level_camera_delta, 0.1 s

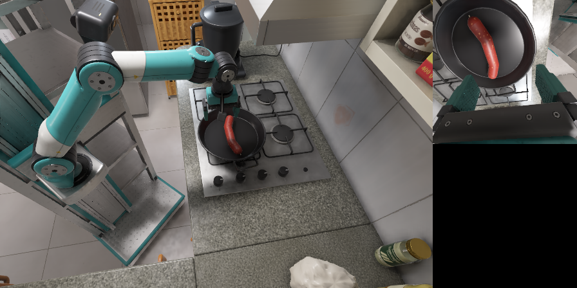R 32 599 541, 0 100 0, -99 0 -17, 94. Camera 795, 2 83 56, 100 -3 0

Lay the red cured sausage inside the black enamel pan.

done
